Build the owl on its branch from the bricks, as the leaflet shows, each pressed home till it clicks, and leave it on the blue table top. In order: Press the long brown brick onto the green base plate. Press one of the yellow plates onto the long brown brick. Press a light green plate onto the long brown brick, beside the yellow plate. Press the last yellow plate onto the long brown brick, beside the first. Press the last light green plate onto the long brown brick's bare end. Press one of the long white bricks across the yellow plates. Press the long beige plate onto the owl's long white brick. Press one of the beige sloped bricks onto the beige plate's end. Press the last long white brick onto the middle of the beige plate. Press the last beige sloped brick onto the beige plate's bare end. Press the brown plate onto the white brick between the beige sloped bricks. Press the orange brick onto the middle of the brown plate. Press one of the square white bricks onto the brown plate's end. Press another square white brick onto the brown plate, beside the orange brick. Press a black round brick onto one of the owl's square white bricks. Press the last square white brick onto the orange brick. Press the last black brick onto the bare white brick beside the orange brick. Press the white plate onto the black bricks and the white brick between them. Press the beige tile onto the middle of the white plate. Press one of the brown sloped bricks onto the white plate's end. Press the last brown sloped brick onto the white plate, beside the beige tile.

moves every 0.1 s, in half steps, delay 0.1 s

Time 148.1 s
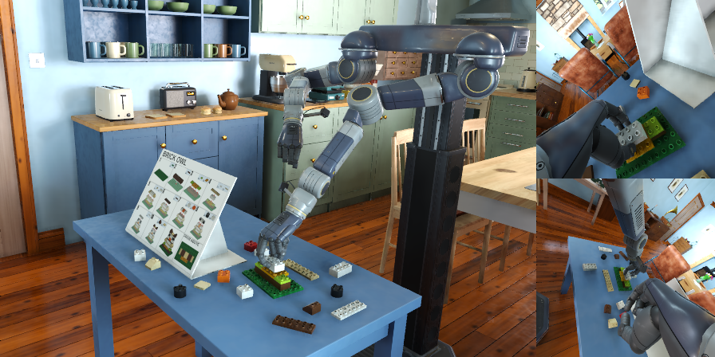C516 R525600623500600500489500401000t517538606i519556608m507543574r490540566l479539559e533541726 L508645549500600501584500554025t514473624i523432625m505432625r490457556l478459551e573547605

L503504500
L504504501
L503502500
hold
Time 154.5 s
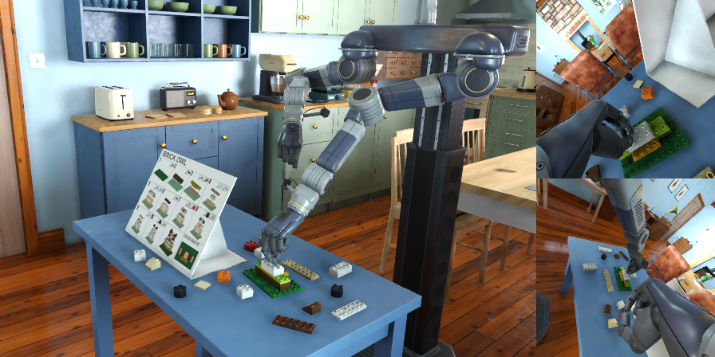C516 R525600623500600500489500401000t517538606i519556608m507543574r490540566l479539559e533541726 L509641547500600499585500553001t515460624i523443626m506445625r490460565l478461559e575547608

L502518501t500502500e499506489
L504522501
L506530502
L507534501i501496502m501497502
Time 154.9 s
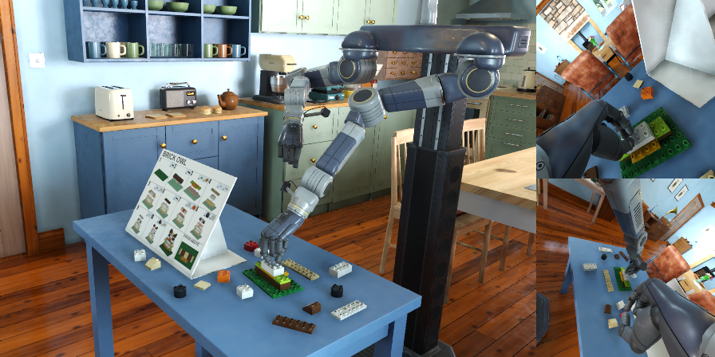C516 R525600623500600500489500401000t517538606i519556608m507543574r490540566l479539559e533541726 L508643547499600499585502553004t515464625i523446624m506445624r490460566l478461560e574548606

L509536502502502497500i501495502m501496502
L509538502t501497500i501494502
Li501493502m500495502
L510538503i501492503
Lt502496499i502492503m500495503
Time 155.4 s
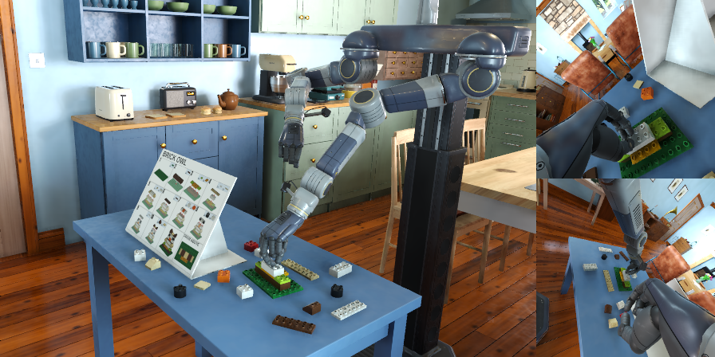C516 R526600623500600500489500401000t517538606i519556608m507543574r490540566l479539559e533541726 L508643547498600499585502553004t514465625i523447624m506445624r490460566l478461560e574549605

Li502491503m500495503
L509532502i502490503
L510520503t503495499i503489503m500494503
L509506502m500494503
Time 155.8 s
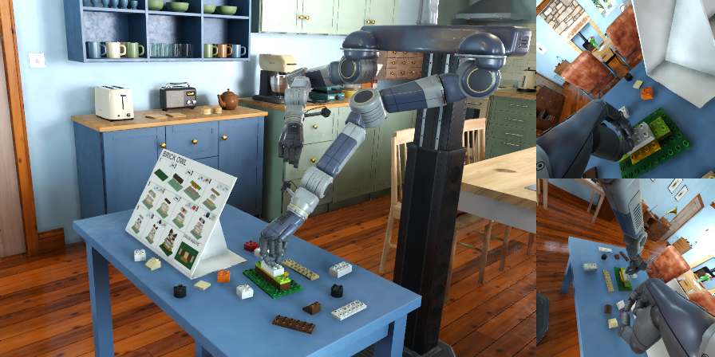C516 R525600623500600500489500401000t517538606i519556608m507543574r490540566l479539559e533541726 L508643547498600499585502553004t514464624i523446624m506444624r490460566l478461560e574549605

L507492501i503489503
L506486499
L504488501t499501501i500499501m500499501
Lt499503501i498506499m500503499
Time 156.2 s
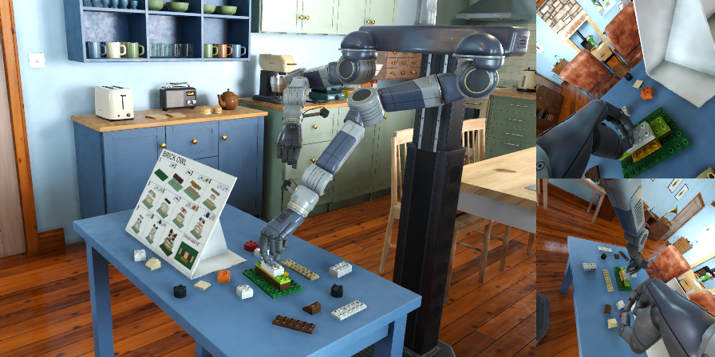C516 R524600622500600500489500401000t517538606i519556608m507543574r490540566l479539559e533541726 L509641547500600500585500553009t517460624i526435627m506439627r490460566l478461560e574547607

Li498508498m500504498
Lt499501500
R503506490500504500500t500491500i499508500 L508492496500502500500e497490498
R503516470500510500500t500484501i498516500 L519480489500504500500
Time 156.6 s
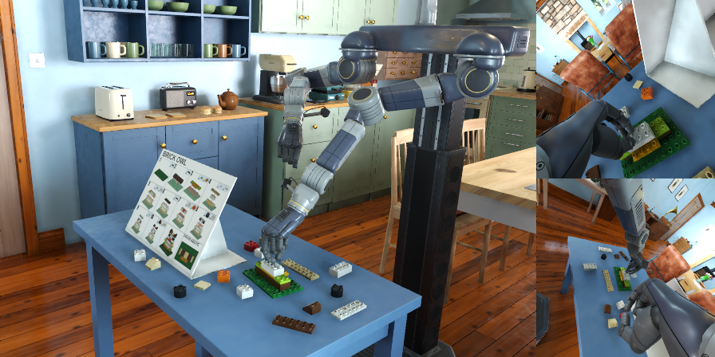C516 R525600622500600500489500401000t517538606i518557608m507543574r490540566l479539559e533541726 L509641547500600500585500552005t515463625i524443626m506443625r490460566l478461560e574547608

R505532451500518500500t499485500i498516500 L539474479500508500500
R506548436500524500500t499490500 L563476468500516500500
R506560426500528503500 L580480459500520500500
R507566422500530503500t500498500 L588482452500520500500e508530493
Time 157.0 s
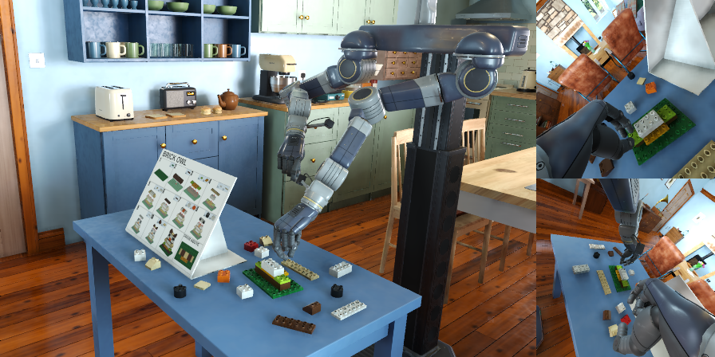C516 R525609611501600500474500403023t516521606i516574608m507543574r490540566l479539559e529554717 L519636542500600499589500545005t515463625i524443625m506443625r490460566l478461560e576547611

R507568419499532502500 L589484450502520501500e503526480
R504570420499532502500 L591484452502522501500e502528468
R506572421499532502500 L591486452501522498500e501530460
R507574422500532503500 L591488452501520498500e500530452
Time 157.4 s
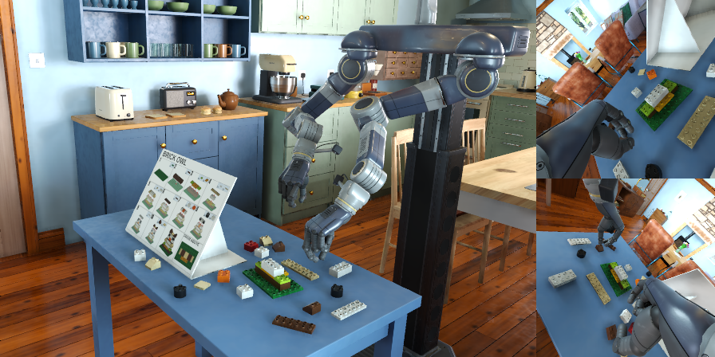C516 R526624593500600500452500412024t516520606i516574608m507543574r490540566l479539559e532576698 L538632531499600499595501530005t515463625i524443625m506443625r490460566l478461560e577554608

R504572422500532503500 L591488452501520498500e500530442
R504574422500532500500e541546408 L592488450500522500500e503528434
R506570431500530500500e526528414 L592490450500522500500e506528426
R505562441499526502500e513512424 L591490452501520498500e510528422
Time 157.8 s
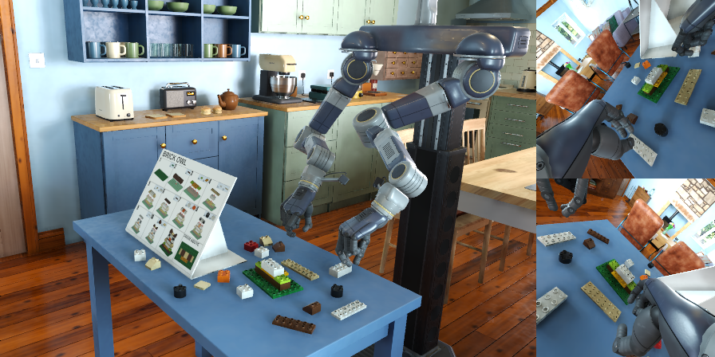C516 R527640576501600501433501426024t516520606i516574608m507543574r490540566l479539559e541589677 L558629520500600499599501514005t515463625i524443625m506443625r490460566l478461560e578561596

R504548452498522503500e502502438 L590490453501520498500e514526417
R501534466498516503500 L591490454502522501500e519524414
R499520479499510502500 L584492457502520501500e524522417
R499512489 L573494461501516498500e525516428
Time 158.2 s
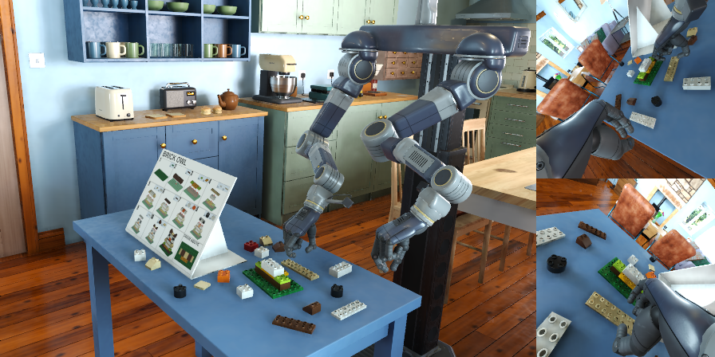C516 R528650567500600501423500437024t516520606i516574608m507543574r490540566l479539559e542591664 L577627510499600499600501498005t515463625i524443625m506443625r490460566l478461560e581566579

R498504496497502500500 L558496471501512498500e522510446
R500500500 L536498483500508500500
R500498503500502500500 L519500492500506500500
L508500499
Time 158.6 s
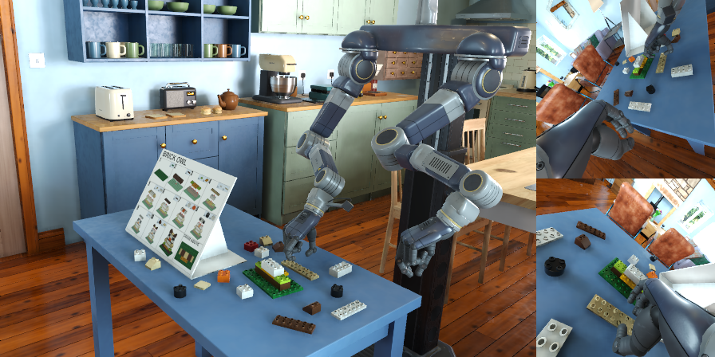C516 R528651566500600500422500438024t516520606i516574608m507543574r490540566l479539559e542590661 L588627504500600500599500490005t515463625i524443625m506443625r490460566l478461560e585569567

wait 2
R502500501
hold
L499498502
hold
L499498502
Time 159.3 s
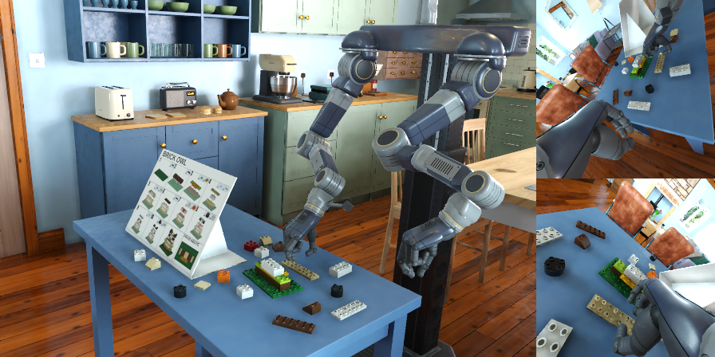C516 R528651566500600500421500438024t516520606i516574608m507543574r490540566l479539559e542590661 L588627504500600500599500489005t515463625i524443625m506443625r490460566l478461560e586569566

hold
hold
hold
R500516503
R500532503500498500500
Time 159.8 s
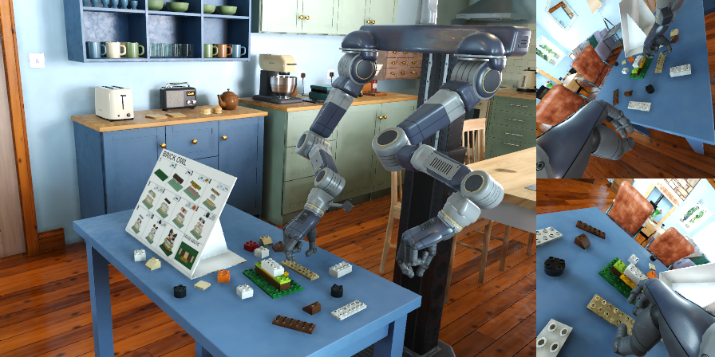C516 R528652566500600500421500438024t516520606i516574608m507543574r490540566l479539559e542590661 L588627504500600500599500489005t515463625i524443625m506443625r490460566l478461560e586569566

R500536503
R500534503
R502526501
R502516501
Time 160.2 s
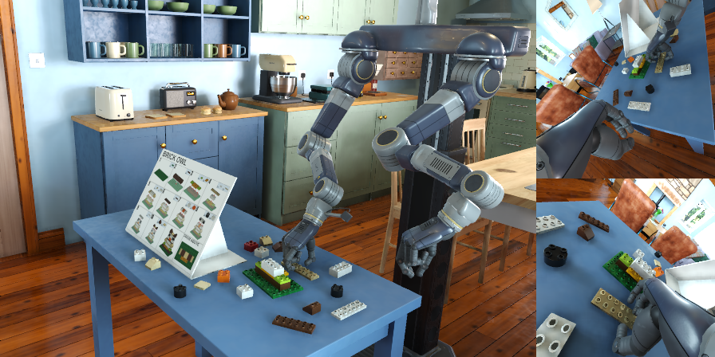C516 R528660566500600500422500438024t516520606i516574608m507543574r490540566l479539559e543591660 L588627504500600500599500489005t515463625i524443625m506443625r490460566l478461560e586569566

R502508501
R500504503
hold
hold
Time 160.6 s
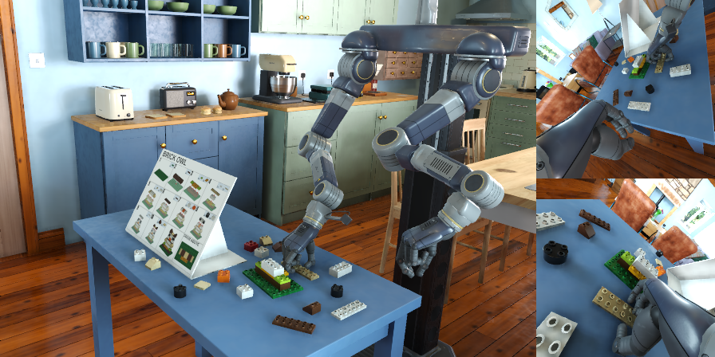C516 R527661566500600500422500438024t516520606i516574607m507543574r490540566l479539559e544591660 L588627504500600500599500489005t515463625i524443625m506443625r490460566l478461560e586569566

Rt501509500i501492501
Rt501512500i501489501
Ri501488501
Rt500502499i500499499
Rt500502497i501495497m500500498r500500498l500500499
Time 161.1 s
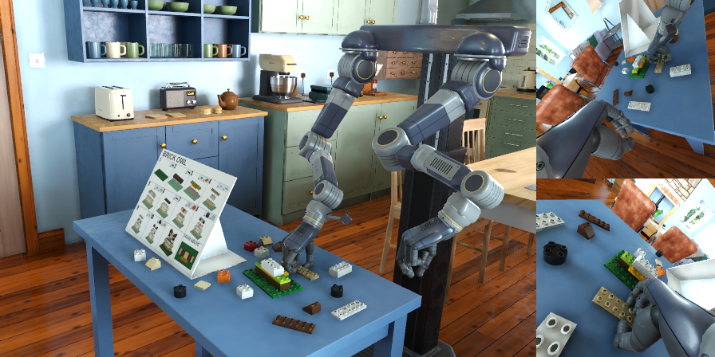C516 R527661566500600500422499438015t517526608i517568609m507543574r490540566l479539559e544591660 L588627504500600500599500489005t515463625i524443625m506443625r490460566l478461560e586569566

Rt501506496i502491495m500500497r500500497l500500497
R503490502t501508497i502490496m500500497r500500497l501500497
R502466501t501510497i502488496m500500497r500500497
R494438495499504502500t500511496m500500497r500500497l501501498e484492501
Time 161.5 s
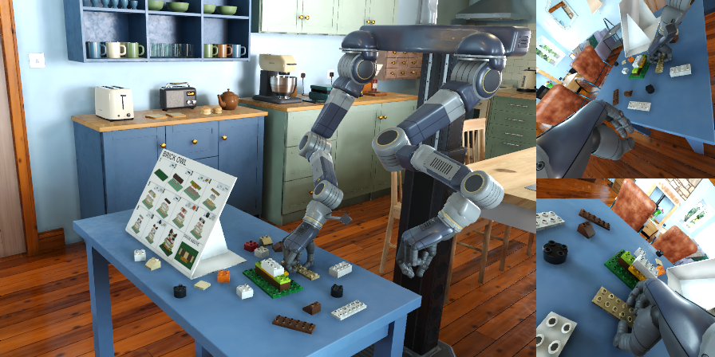C516 R528661566500600500422500438015t518525606i518568607m507543571r490540563l479539557e544591660 L588627504500600500599500489005t515463625i524443625m506443625r490460566l478461560e586569566

R483420489499506502500m500500497l500500498e473486489
R468422475500508500500m500500497r500500497l500500498
R446436458501508498500m500500497l500500498
R438458449501508498500m500500497r500501497l500501498
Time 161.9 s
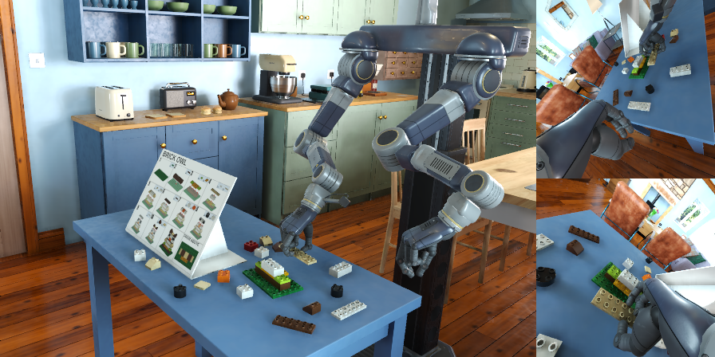C516 R524646563499600499419499441015t517525607i517567608m507543568r490540560l479540554e539588658 L588627504500600500599500489005t515463625i524443625m506443625r490460566l478461560e586569566

R441480449500506500500
R453496459499506502500m500501498r500501498l500501498
R465504473
R479508484
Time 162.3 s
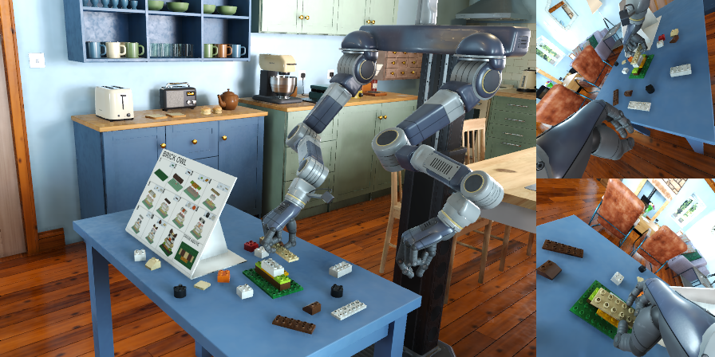C516 R511640552500600500416500445015t517525607i517567608m507544564r490541557l478541552e533581646 L588627503500600500599500489005t515463625i524443625m506443625r490460566l478461560e586569566

R489506494498502499500m500501499r500501499l500501499e494488485
R496504499e493492492
hold
hold
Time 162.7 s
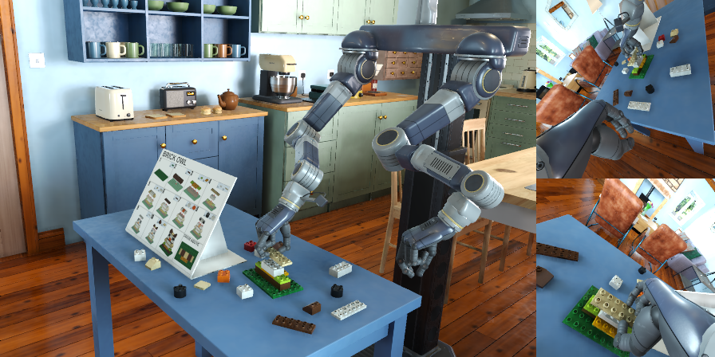C516 R508642550500600500416500447016t517525607i517567608m507545563r490542556l478542551e532579643 L588627504500600500599500489005t515463625i524443625m506443625r490460566l478461560e586569566

hold
hold
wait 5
R499498504
hold
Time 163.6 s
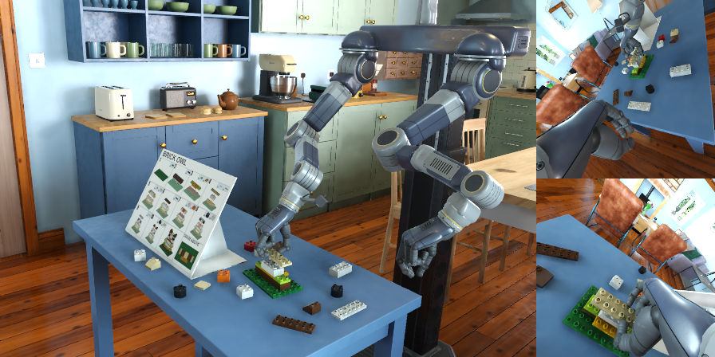C516 R508642550500600500416500446016t517525607i517567608m507545563r490542556l478542550e532579643 L588627504500600500599500489005t515463625i524443625m506443625r490460566l478461560e586569566

hold
hold
R498514499497502498500
R497528498492504497500
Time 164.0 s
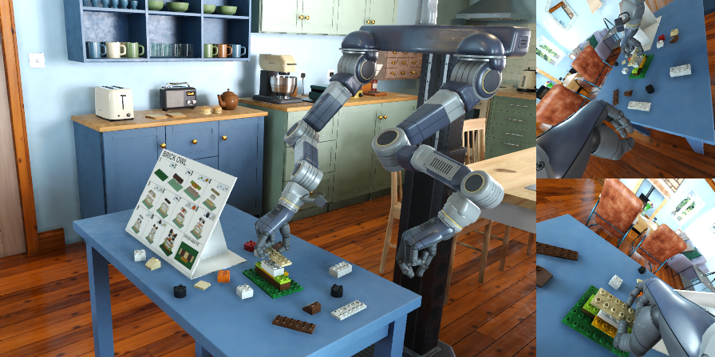C516 R507642550500600499415500447016t517525607i517567608m507545563r490542556l478542550e532579643 L588627504500600500599500489005t515463625i524443625m506443625r490460566l478461560e586569566

R500522500492502497500
R502510501
R499506502
R502506501
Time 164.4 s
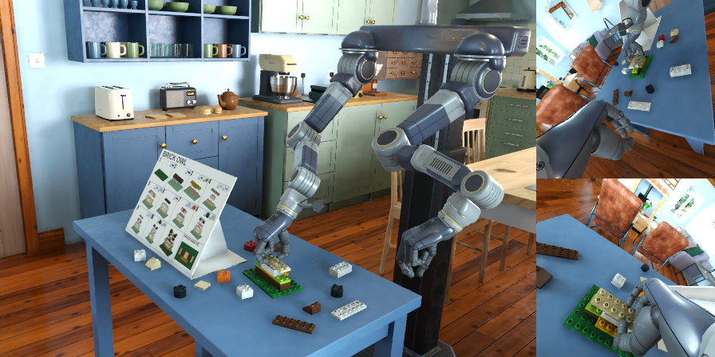C516 R507647549503600496415500448016t517525607i517567608m507545563r490542556l478542550e533580644 L588627504500600500599500489005t515463625i524443625m506443625r490460566l478461560e586569566

hold
R500502503
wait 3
R502498501501500498500
R503494500
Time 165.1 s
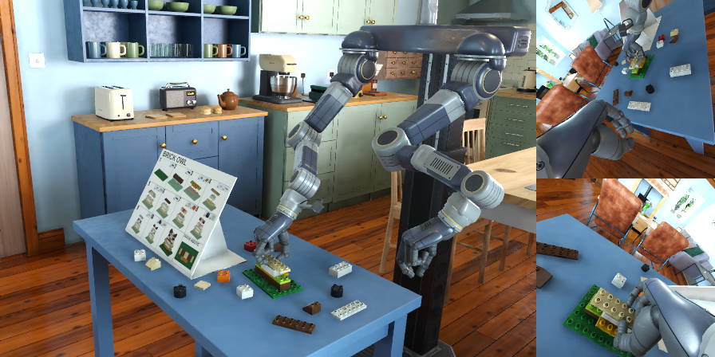C516 R507647549503600495415500448016t517525607i517567608m507545563r490542556l478542550e533580643 L588627504500600500599500489005t515463625i524443625m506443625r490460566l478461560e586569566

hold
hold
R502502501
R500506503
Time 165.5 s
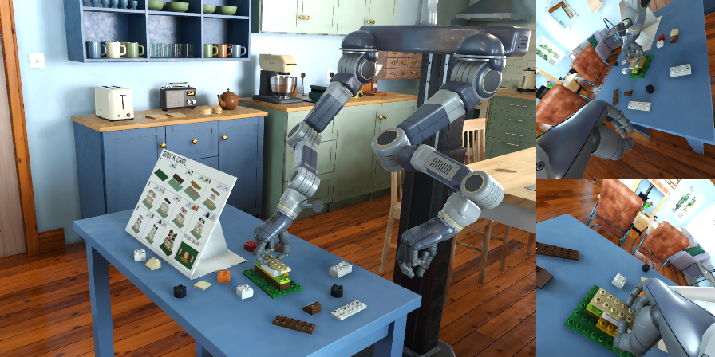C516 R507647549503600496415501448016t517525607i517567608m507545563r490542556l478542550e533580643 L588627504500600500599500489005t515463625i524443625m506443625r490460566l478461560e586569566

R500506503
hold
hold
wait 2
R500502503t501505498i501494498
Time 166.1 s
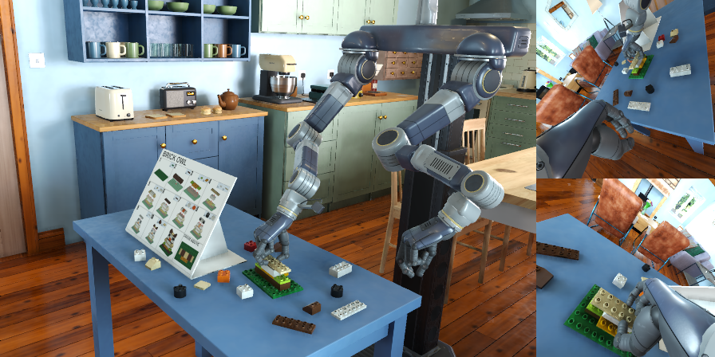C516 R507647549503600496415500448016t517525607i517567608m507545563r490542556l478542550e533580643 L588627504500600500599500489005t515463625i524443625m506443625r490460566l478461560e586569566

Rt499500500i500499500
R502500501t500498500i500501500
Rt500497500i500503500
R500498503t500496501i500504500
R500494503502500501500t500497500
R503482502505500504500i499502500m500499504r500498502l500499501
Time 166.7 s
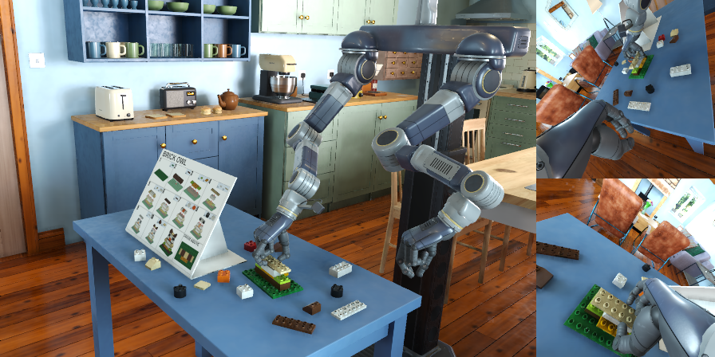C516 R507647549503600496415501448022t517521607i517571608m507545563r490542556l478542550e533580643 L588627504500600500599500489005t515463625i524443625m506443625r490460566l478461560e586569566

R504472501508498506500t499500499m500499506r500498506l501498505
R503480502m500500506r500499505l500498504
Rt500501500m500500506r500500503l501499506
Rm500499505r500500502
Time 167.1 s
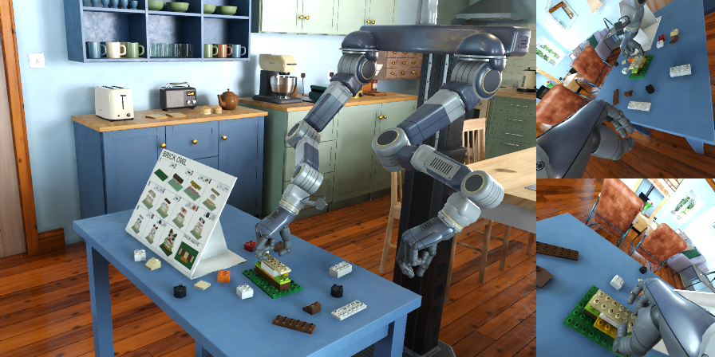C516 R507644549500600500415500447023t516521606i517572608m507545569r490540561l478540555e532579642 L588627504500600500599500489005t515463625i524443625m506443625r490460566l478461560e586569566

Rr500500502l501499504
Rt501504500i501496500m500500502r500500504
Rt501505500i501495500l500500501
R502498501i500495500
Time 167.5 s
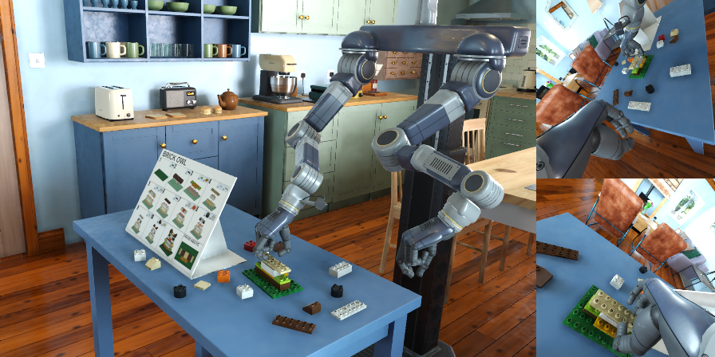C516 R507644549500600500415500447019t517523607i517570608m507544574r490540565l479539559e532579642 L588627504500600500599500489005t515463625i524443625m506443625r490460566l478461560e586569566

Ri500495500
Rt500502500i501495500
Rt500502500i501495500
Rt500503500i501495500
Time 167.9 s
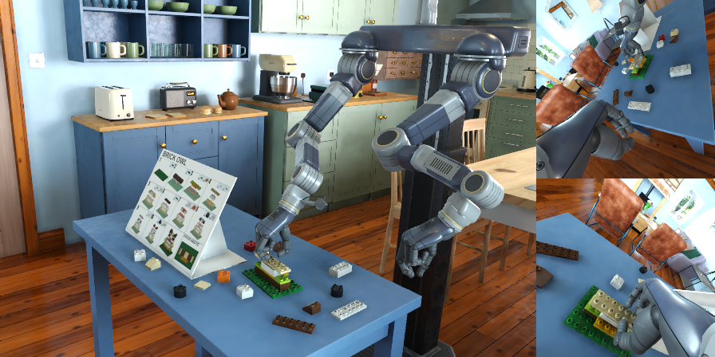C516 R507644549500600500415500447012t517527607i518564608m507544574r490540566l479539559e532579642 L588627504500600500599500489005t515463625i524443625m506443625r490460566l478461560e586569566

Rt500504500i500495500
Rt500504500i500495500
Rt500504500
Rt500504500
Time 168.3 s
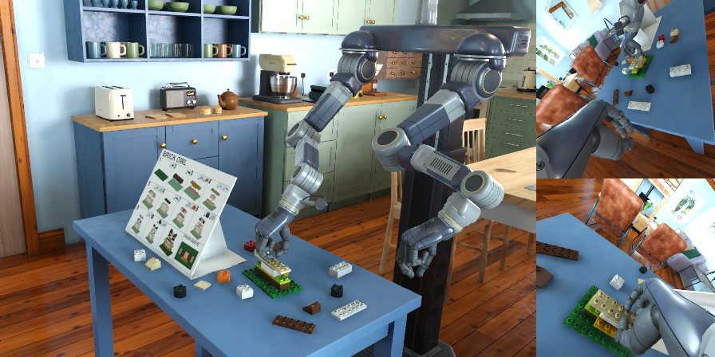C516 R507644549500600500415500447004t517532607i518557608m507544574r490540566l479539559e532579642 L588627504500600500599500489005t515463625i524443625m506443625r490460566l478461560e586569566

Rt500504500
Rt500503500
Rt500499499i500499499
Rt501502498i501495498m500500499r500500499l500500499
Rt500502500i500499500m499500500r500500501l500500501
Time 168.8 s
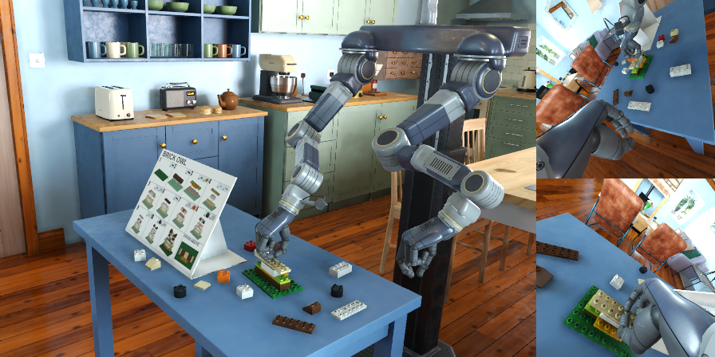C516 R507644549500600500415500447000t517536607i519556608m507544574r490540566l479539559e532579642 L588627504500600500599500489005t515463625i524443625m506443625r490460566l478461560e586569566

Rt500503499i500497499m500500499r499500500l500500499
R500506503t500501501i500502501m500500501r500500501l500500501
R500514503
R502520501
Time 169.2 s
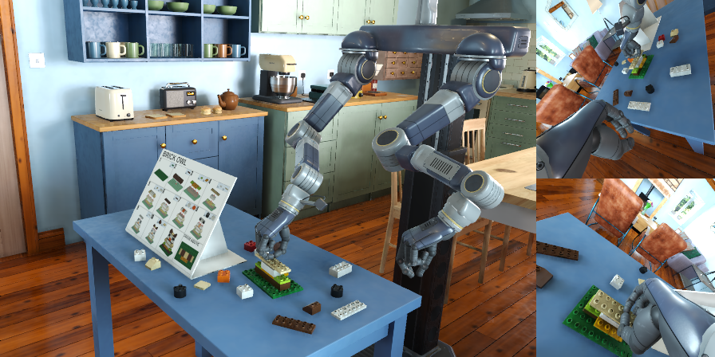C516 R507644549500600500415500447000t518538606i519554607m507544573r490540566l478539559e533579642 L588627504500600500599500489005t515463625i524443625m506443625r490460566l478461560e586569566

R503524502
R502532504i499503502
R502538504
R504538505503502500500i499503503
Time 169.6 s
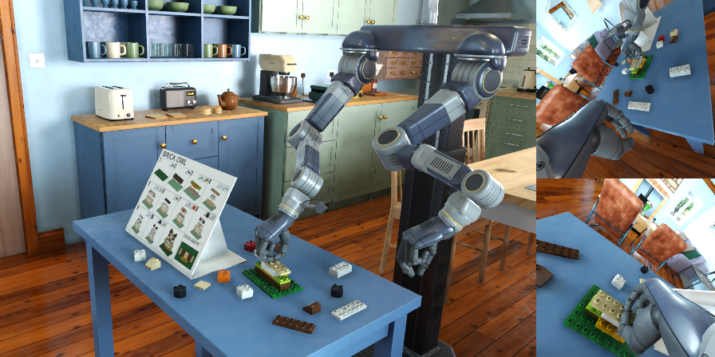C516 R507646548499600499415499447000t518539605i519554605m506544574r490540566l478539560e533579641 L588626504500600500599500489005t515463625i524443625m506443625r490460566l478461560e586569566

R504538505t500502500i499500502m500500499r500500499l501500499
Rt501506498i501497500m500500497r500500497l501500497
R504538508t501510496i501493498
Rt501510497i501493499m500500497r500500497l501500497
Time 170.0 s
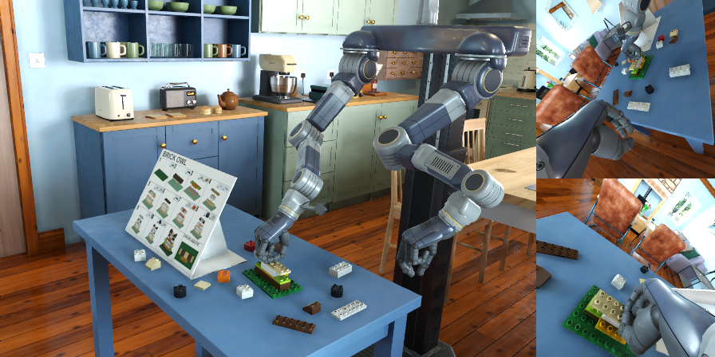C516 R507647548499600498415498448000t518540602i520552603m507544573r490540565l479539559e534579640 L589627504500600500599500489005t515463625i524443625m506443625r490460566l478461560e586569566

R507534508t501511497i501492499m500500497r500500497
Rm500500497l500500498
R507538508m500500497r500500497l500500498
R507540508m500500497l500500498
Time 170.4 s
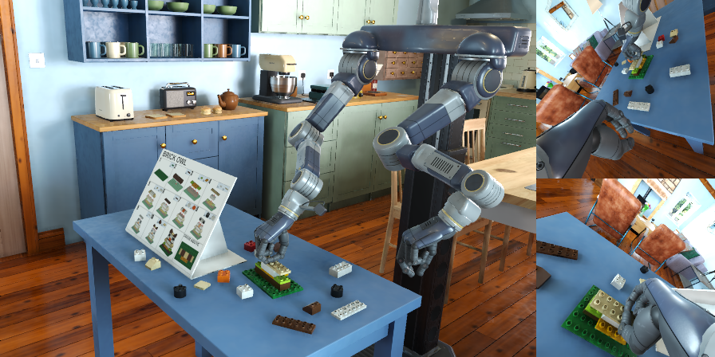C516 R507647548499600498415498448000t518540602i520552602m507544569r491540561l479539556e534579640 L589627504500600500599500489005t515463625i524443625m506443625r490460566l478461560e586569566

Rm500500497r499500497l500501498
R507538508m500500497l500501498
R507526508t501510497m500500497r500501498l500501498
R507510508i501493499m500501498e496496499
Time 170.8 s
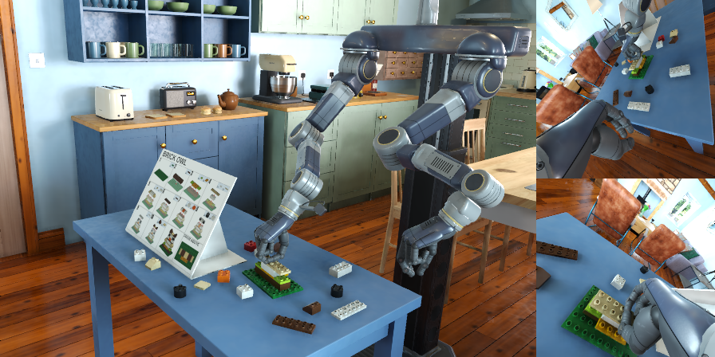C516 R507647548499600497415497448000t518540602i520552602m507544565r490540558l479540553e534579640 L589626504500600500599500489005t515463625i524443625m506443625r490460566l478461560e586569566

R507494508m500501498r500501499l500501499
R505482506t500497503i499504504m500499511r500500509l500499508
R505482506i499505503
Ri499504502
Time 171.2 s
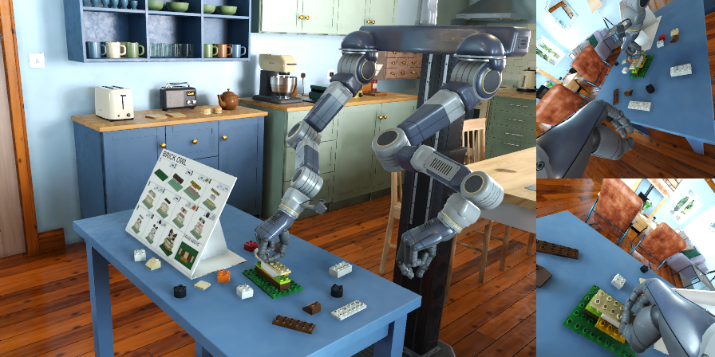C516 R507645548500600500415500448000t518541605i519552606m507544566r490540559l479540554e533579641 L588627503500600500599500489005t515463625i524443625m506443625r490460566l478461560e586570565

Rt500498501
hold
R500500500
hold
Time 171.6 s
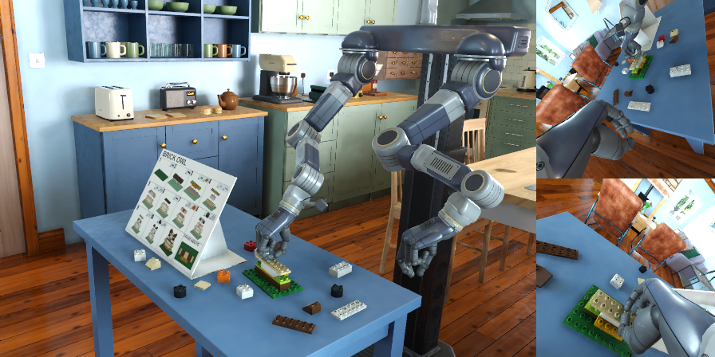C516 R508644549500600500415500448000t518538606i519556608m507543574r490541566l478540560e532579642 L588627504500600500599500489005t515463625i524443625m506443625r490460566l478461560e586569566

R502494507t500494500i499506500
R501484521t499486501i498514500
R499482540t499482500i498517500
R494492569500502500500t499489499 L500498503
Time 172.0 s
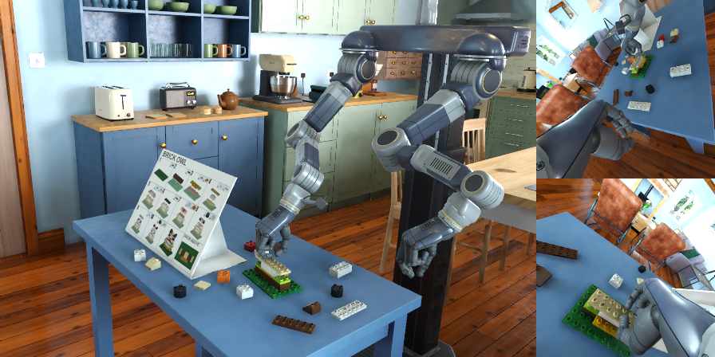C516 R508643551500600500415500448007t517531607i518563608m507543574r490541566l478540560e532580644 L588627504500600500599500489005t515463625i524443625m506443625r490460566l478461560e586569566

R493502594t499493500
R495508605500502500500i500502500e529536596
R495510608500502500500e542534596
R493512606501502498500e558532588
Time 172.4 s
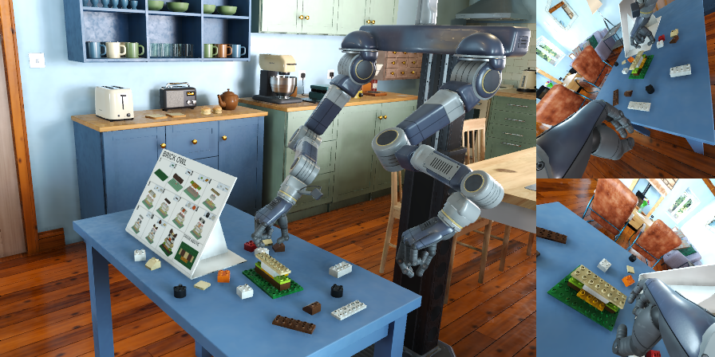C516 R506642569499600500414499449026t516519607i516575608m507543574r490541566l478540560e536587662 L588627504500600500599500489005t515463625i524443625m506443625r490460566l478461560e586569566

R494514602501502498500
R496514593
R496512583500502500500e565512553
R494512579500504500500e531496557
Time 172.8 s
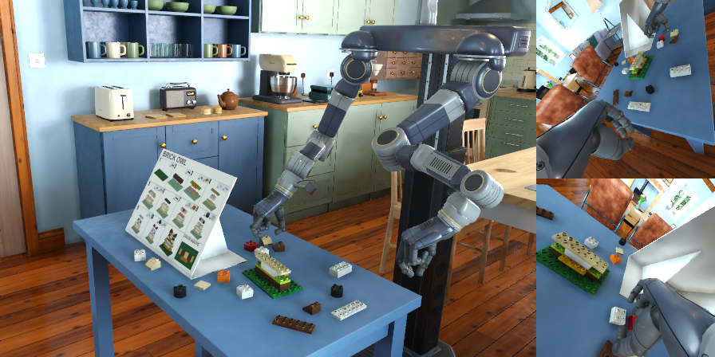C516 R505645591500600500414500450026t516518607i516575608m507543574r490541566l478540560e553594680 L588627504500600500599500489005t515463625i524443625m506443625r490460566l478461560e586569566

R493514578e505484565
R496514570e489476563
R500512556501502498500e490478548
R500510536
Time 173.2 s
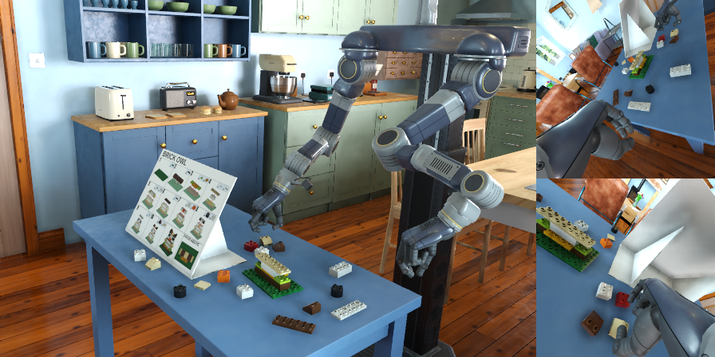C516 R504648606499600499413499451026t516518607i516575608m507543574r490541566l478540560e556591693 L588627504500600500599500489005t515463625i524443625m506443625r490460566l478461560e586569566

R501506518
R501502508
hold
hold
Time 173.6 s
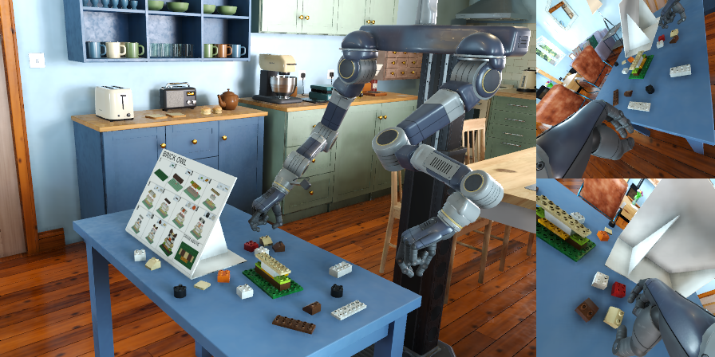C516 R503649612500600500412500452026t516518607i516575608m507543574r490541566l478540560e556589698 L588627504500600500599500489005t515463625i524443625m506443625r490460566l478461560e586569566

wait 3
R502500501
hold
hold
R503500500
hold
hold
